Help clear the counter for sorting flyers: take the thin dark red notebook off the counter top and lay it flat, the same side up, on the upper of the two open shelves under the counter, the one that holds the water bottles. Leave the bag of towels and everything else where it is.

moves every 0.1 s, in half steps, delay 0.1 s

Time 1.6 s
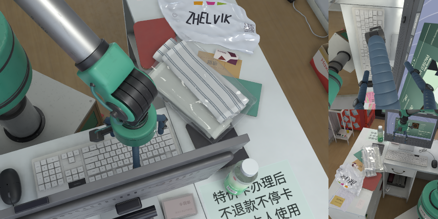C565 R490730325500600500589500455128e403584384

hold
R500500504499504498500
R497502514498508496500
R496502526495514493500
R496504536493522488500
R493508546493528483500
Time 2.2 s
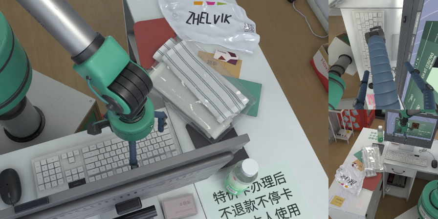C565 R490731328504600497586495448128e401582386

R491508550494532481500
R490508554496534480500
R491508556496534480495
R490510554498532479500
R492512553500530478490
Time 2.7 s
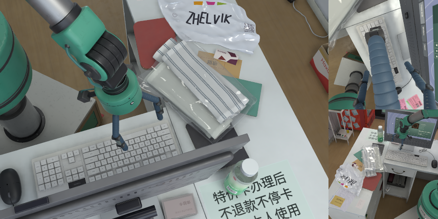C565 R487733342519597488564479426128e391577397

R492512553501530478500
R493512555503530477483
R491512556505530476500
R491512556506530474493
R490512554509528475500
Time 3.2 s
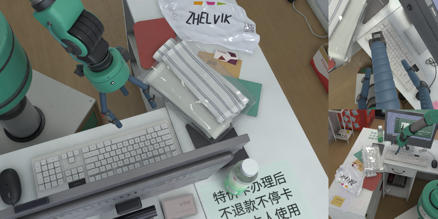C565 R485737357535592482534470411108e382574405

R492514553511528474492
R492514553513526473500
R492514558513526473493
R492516558515524474500e488506518
R494516559517524473493
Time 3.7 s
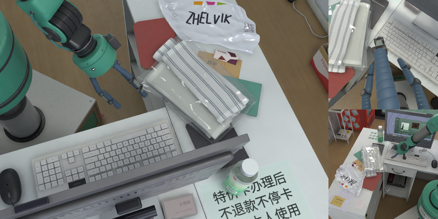C565 R482741370552583480503474403088e376574411

R494516559517522473500
R492518558519520473493
R492520553521520472500
R491518551523518473494
R492520553524516475500
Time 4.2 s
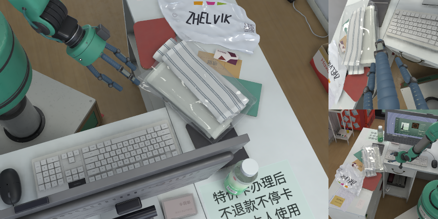C565 R480745385567571480478494403069e376578414

R489522552526514474496
R489522552528512473500
R491522551528508473500
R493524551529506475500
R491526550531504476497
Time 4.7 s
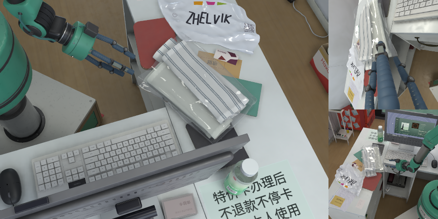C565 R478751399581558487469523408061e382585415

R490526548534502477500
R490528548534500477500
R491528545535500479500
R490530543535498481500
R492530542536496483500
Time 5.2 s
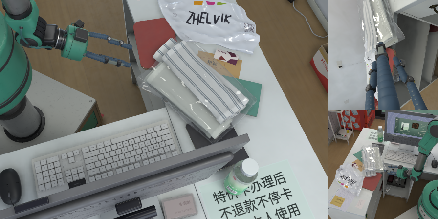C565 R475759413591541502475559423058e398602413

R491532541536496483500
R488532540537496484500
R490534537536494487500
R491534534536494487500
R490536533538494488500
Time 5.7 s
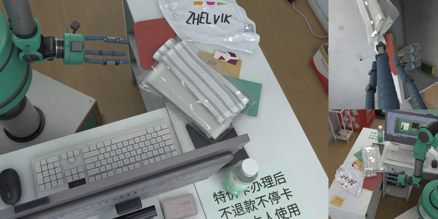C565 R473768423595525517487584447058e412622409

R490536533537494491500
R491538530537492491500
R492538527537492491500
R490540524538494493500
R490538522536496493500
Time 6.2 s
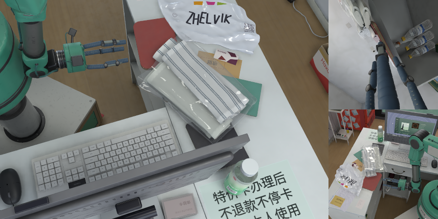C565 R470778431595509528497598480058e422646404

R492536516533496495500
R494526511524496496500
R497518508516498497500
R498510505508498499500
R498504501503500501500
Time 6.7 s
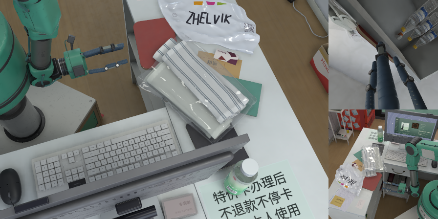C565 R469785434595500532500600500058e426660404

hold
hold
R504498500
R516496502
R532494504
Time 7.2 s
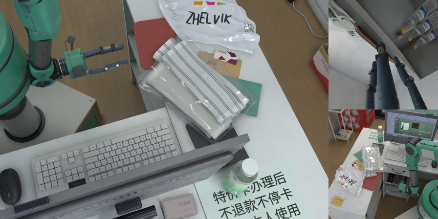C565 R470785434595500532500600500058e427660405

R547492504
R553492508
R550494509
R540498512
R531498511
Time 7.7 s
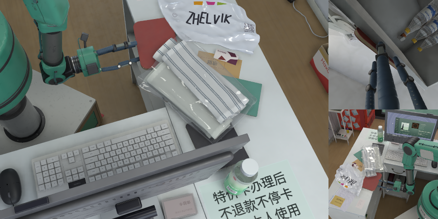C565 R481783436595500532500600500058e429657409

R525498509
R515498505
hold
hold
R498500501500500500460
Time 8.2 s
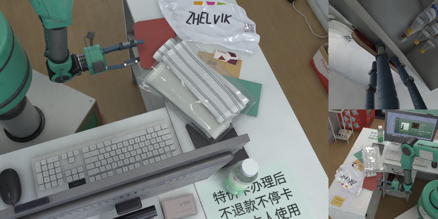C565 R486783437595500532500600500058e431656412

R500500500500500500460
R500500500500500500460
R500498500500500500460
R498498501500500500470
R500498500
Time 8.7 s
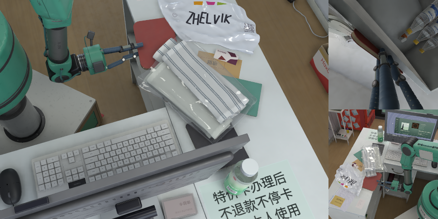C565 R486783437595500531500600500021e431656412

hold
hold
hold
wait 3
R482498494500496500500
R463498490500492500500
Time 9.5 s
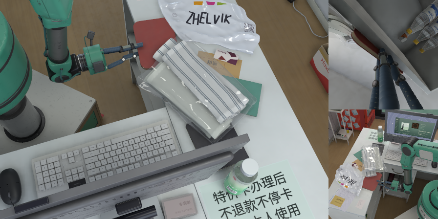C565 R486783437595500532500600500020e430656411

R442498481500488500500
R431498479500486500500
R421496477501484497500
R420496475501484497500
R422496474502486499500
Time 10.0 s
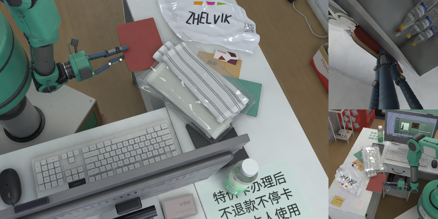C565 R471783433591501542499600500020e424657394

R425496475500486500500
R432500479501486497500
R443506483501488497500
R460526488502492499500e492540430
R480548493500496500500
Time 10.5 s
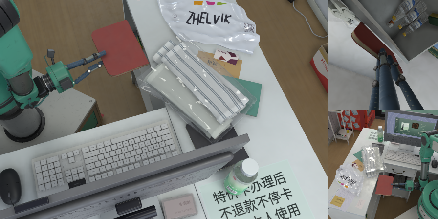C565 R452783427584500554500600500020e410658371

R498576496
R504594498500502500500
R515604494500506500500
R526604489500508500500
R531600487499508503500
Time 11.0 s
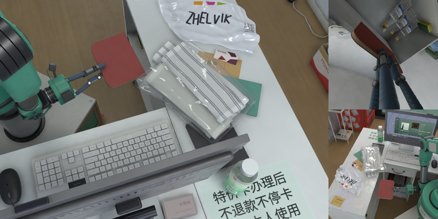C565 R451804425584499554501600500020e414681363

R536600483499510503500
R539598484498510501500
R541600483498512501500
R540600481499512503500
R540598481499512503500
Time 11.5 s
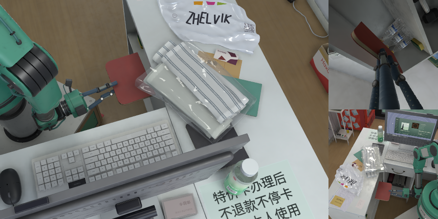C565 R460831422588499547501600500020e421708368

R546596485501510502500
R551594492500510500500
R555582496498508501500
R555564503499506503500
R550542505e507530547
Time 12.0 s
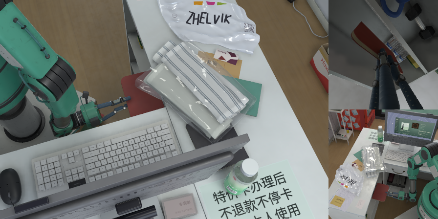C565 R473856419592499540501600500020e427732377

R535526507
R519510505
hold
R502496499
hold
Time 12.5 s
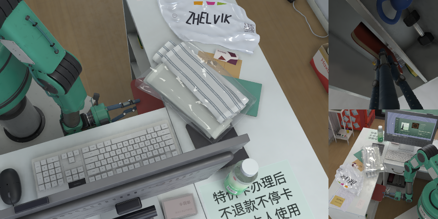C565 R480863420592501538499600500020e429736384

R502498499501500497500
hold
R508500503
R521502509
R536510513
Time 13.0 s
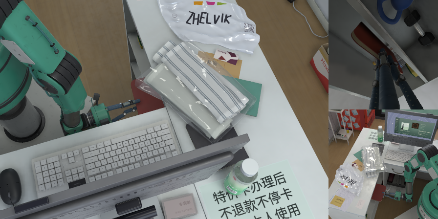C565 R481863420592500538500600500020e429737385

R545518514
R540524513
R523524508
R508520503500500500538
R500510500
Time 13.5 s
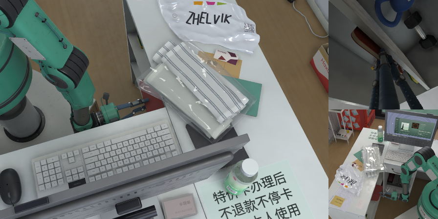C565 R491869423592500538500600500020e433742391

hold
hold
R500500500
hold
R500500500
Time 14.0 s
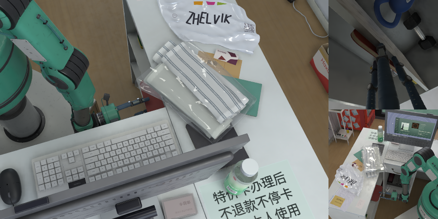C565 R491870423592500538500600500058e433743391

hold
hold
hold
R485500495
R468498492
R457496490500502500500
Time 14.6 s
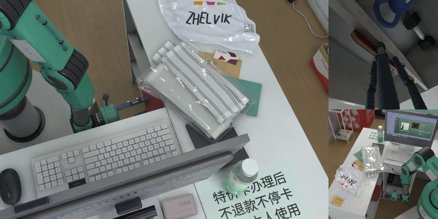C565 R488870423592500538500600500058e432743391

R458490492
R472478495500506500500
R488466498500510500500
R511470506500510500500
R525482509
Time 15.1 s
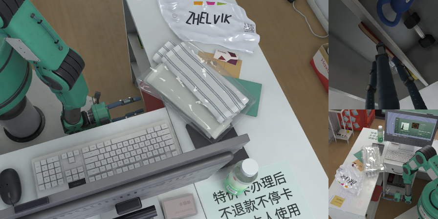C565 R481865422594501533499600500058e430739389

R533492512499502498500
R533498512
R538498512
R538498512
R535500511
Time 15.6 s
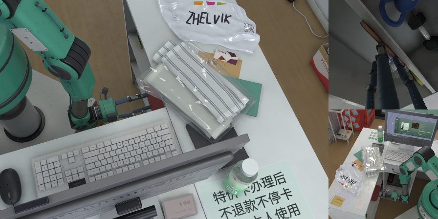C565 R490863425595500532500600500058e435736396

R526500511
R516500506
hold
hold
hold
R482498494
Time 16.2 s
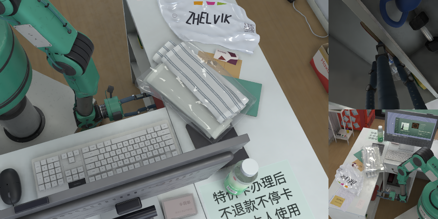C565 R495863426595500532500600500058e437736400

R462496488500500500520
R437488479
R422478474500500500540
R418468471502500499540
R427464476502500499540
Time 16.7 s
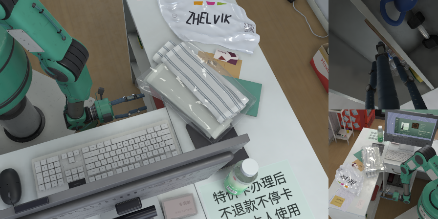C565 R481860422595501532499600499076e431733388

R447470481501500497540
R465480489
R484490494e483496485
Re490496496
R500500500500500500500
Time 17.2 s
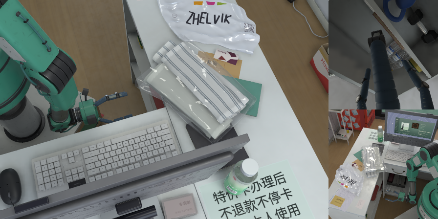C565 R470854418595500532500600500128e425730381

hold
hold
hold
hold
hold
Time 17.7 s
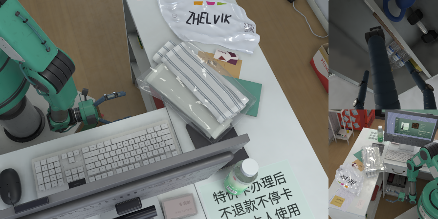C565 R470854418595500532500600500128e425730382

hold
hold
hold
hold
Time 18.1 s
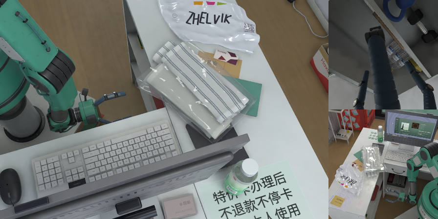C565 R470854418595500532500600500128e425730382

hold
hold
hold
hold
hold
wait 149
done
